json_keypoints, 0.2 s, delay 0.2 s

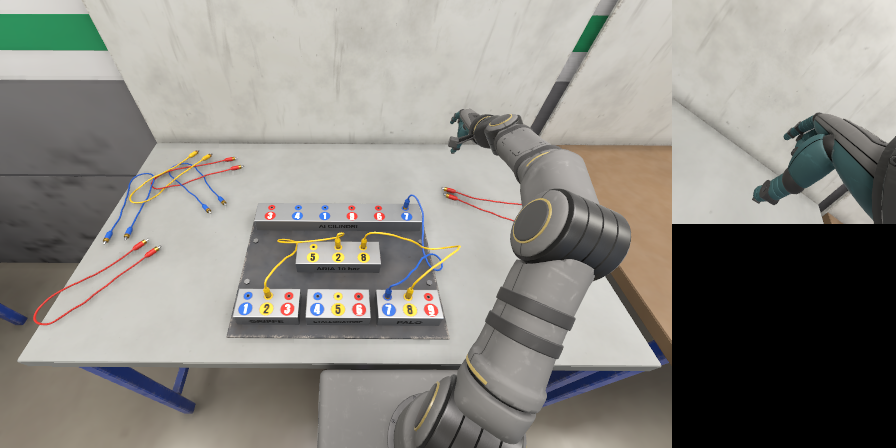R 708 -148 188, 45 10 -89, 89 -8 44, 50, tips 12 -3 104, 13 82 106, 5 37 63. Base. Head 0 50. Camera 17 158 650, 64 0 -77, 0 -100 0
{"arm": {"points": [654.3, -159.9, 294.8, 676.5, -145.5, 172.6, 739.2, -150.9, 203.5], "thumb": [12.4, -3.4, 104.3], "index": [13.0, 81.8, 105.6], "middle": [4.8, 36.9, 62.6]}, "base": [0.0, 0.0, 0.000], "head": [0.001, 0.873]}

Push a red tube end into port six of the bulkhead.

{"arm": {"points": [639.4, -234.0, 255.9, 634.1, -183.0, 141.9, 699.7, -206.5, 149.9], "thumb": [12.4, -3.5, 104.3], "middle": [4.7, 36.6, 63.2]}, "base": [0.0, 0.1, 0.000]}
